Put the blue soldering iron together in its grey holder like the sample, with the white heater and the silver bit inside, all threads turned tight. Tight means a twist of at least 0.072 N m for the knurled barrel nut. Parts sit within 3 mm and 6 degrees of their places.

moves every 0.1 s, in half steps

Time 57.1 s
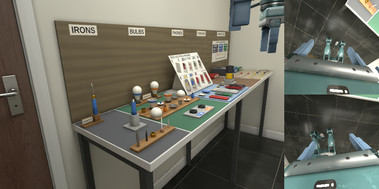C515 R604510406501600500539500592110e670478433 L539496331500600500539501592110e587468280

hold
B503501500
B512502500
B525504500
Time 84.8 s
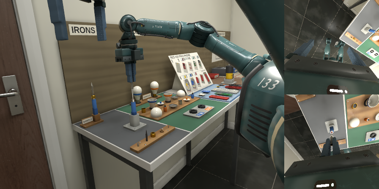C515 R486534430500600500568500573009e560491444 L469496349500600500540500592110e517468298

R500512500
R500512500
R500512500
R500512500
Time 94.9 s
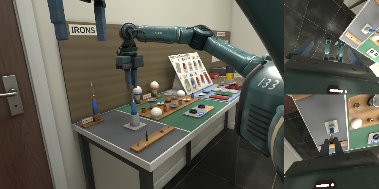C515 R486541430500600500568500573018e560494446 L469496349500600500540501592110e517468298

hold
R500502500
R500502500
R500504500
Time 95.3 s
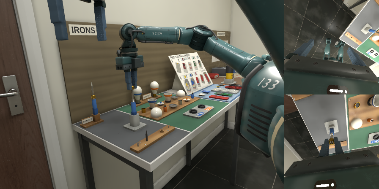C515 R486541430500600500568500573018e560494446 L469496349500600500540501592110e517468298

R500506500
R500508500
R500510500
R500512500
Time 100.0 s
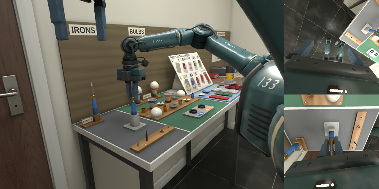C515 R486553430500600500581500442018e560492445 L469496349500600500540501592110e517467298

R500502500498606499500
R500502500498606499500e497502501
R499502497501604498500
R501502498501606498500e497506501
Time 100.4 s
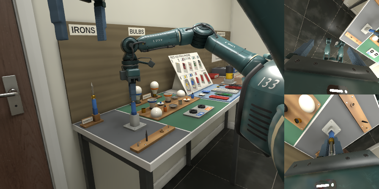C515 R486553430500600500518500402018e560492445 L469496349500600500540501592110e517467298

R501502498498606499500
R500502500498606499500e500504504
R498502499498606499500
R498502499500606500500e499502502
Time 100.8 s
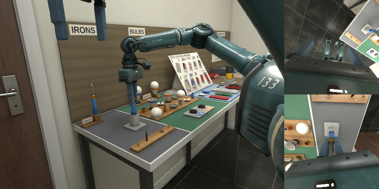C515 R486553430501600500445500417018e560492445 L469496349500600500540501592110e517467298

R501502498500606500500
R500502500498606499500e501500498
R500502500498606499500e499504502
R498502499500606500500
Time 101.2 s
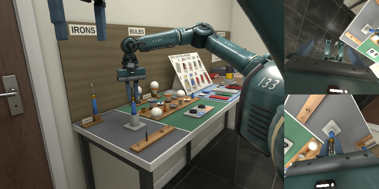C515 R486553430501600500402501479018e560492445 L469496349500600500540500592110e517467298

R500502500500604500500e498504504
R500502500500606500500
R500502500498606499500
R501502498498604499500
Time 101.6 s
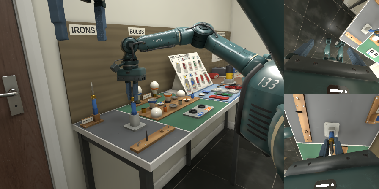C515 R486553430500600500415500553018e560491445 L469496349500600500540501592110e517467298

R501502498500598500500
R500502500501562498500
R500502500499524497500
hold
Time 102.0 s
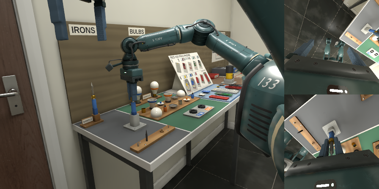C515 R486553430500600500448500585018e560489443 L469496349500600500540501592110e517467298

hold
R501502498500500500510
R501502498500500500509
hold
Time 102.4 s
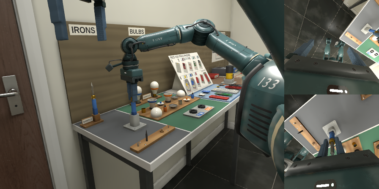C515 R486554430500600500449500586027e560489443 L469496349500600500540501592110e517467298

hold
R499500502500492500500
R499500502500456500500
R499498502500416500500
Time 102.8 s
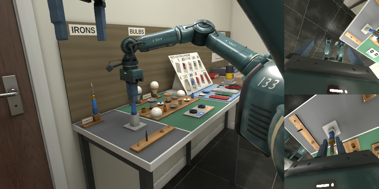C515 R486554430500600500438500578027e560490443 L469496349500600500540500592110e517467298

R501498503500398500500
R499498502500394500500
R500498500500394500500
R500500500500394500500
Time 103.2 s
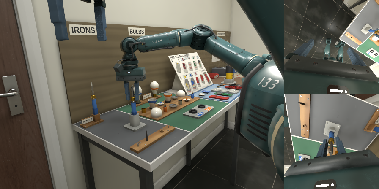C515 R486553430501600500403501524027e560494446 L469496349500600500540501592110e517467298

R500500500500392500500e500512509
R500500500500394500500
R500500500500394500500
R499502502499394502500
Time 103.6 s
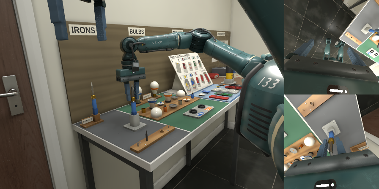C515 R486553430501600500419501441027e559497448 L469496349500600500540500592110e517467298

R499500502499394502500
R500500500500392500500
R500500500502394501500
R500500500500392500500e501508503
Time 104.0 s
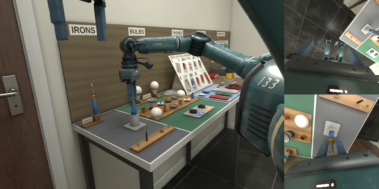C515 R486553430501600500484500401027e559501450 L469496349500600500540500592110e517467298

R502500501500392500500
R500500500500394500500
R500500500500394500500
R500500500500394500500
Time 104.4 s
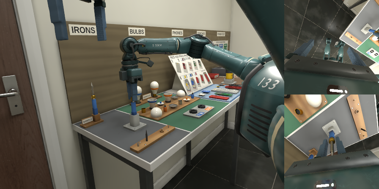C515 R486553430501600500558499418027e558503451 L469496349500600500540500592110e517467298

R500500500500394500500
R500500500500394500500
R499500502499392502500e500506504
R500500500500392500500
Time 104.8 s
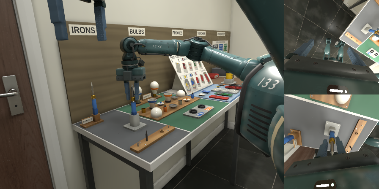C515 R486553430501600500596499472027e558506452 L469496349500600500540501592110e517467298

R500500500500392500500
R500500500500392500500
R500500500500394500500
R500500500500400500500
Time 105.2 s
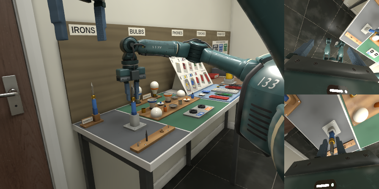C515 R486553430501600500583500556027e558508453 L469496349500600500540501592110e517467298

R500500500500436500500
R500500500500476500500
R500500500
R500500500500500500473
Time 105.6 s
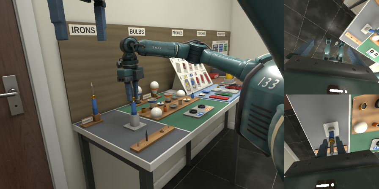C515 R486553430501600500563500577027e557509453 L469496349500600500540500592110e517467298

hold
hold
hold
R500500500500508500500
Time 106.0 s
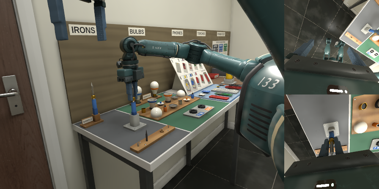C515 R486553430501600500563500577018e557509453 L469496349500600500540500592110e517467298

R500500500500544500500e503490497
R500500500500584500500
R500500500500604500500
R500500500500608500500
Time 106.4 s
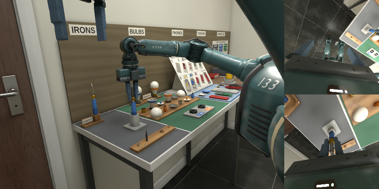C515 R486553430501600500589500546018e558507453 L469496349500600500540501592110e517468298

R500500500500610500500
R500500500500610500500e503486497
R498502499500610500500
R498502499500608500500
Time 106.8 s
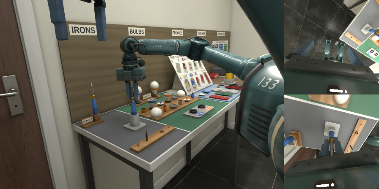C515 R486553430501600500592499460018e558505452 L469496349500600500540501592110e517467298

R498502499500608500500
R498502499500608500500e504486495
R498502499500610500500
R498502499500610500500
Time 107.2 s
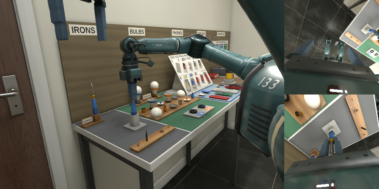C515 R486553430501600500536499407018e559503451 L469496349500600500540501592110e517467298

R498502499500608500500
R498502499500608500500e503482493
R497502501499610502500
R497502501499610502500
